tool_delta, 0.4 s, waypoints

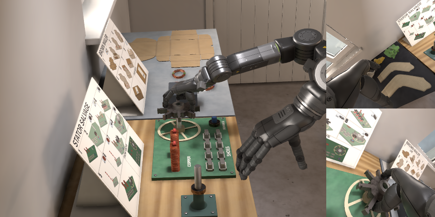R 10 846 1639, -19 98 8, -90 -20 39, 76, tips 15 2 125, 23 93 125, 7 94 125, -10 43 55, -22 42 50. L 182 578 867, 1 100 0, 100 -1 2, 96, tips 15 12 123, 21 -106 124, 4 -106 125, -13 -107 122, -28 -104 102. Base. Camera 939, -2 45 89, 100 5 0

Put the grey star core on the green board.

R502499503499500502486t502534497i501484500m498482498r500500500l500500500 L500501500 B500500500
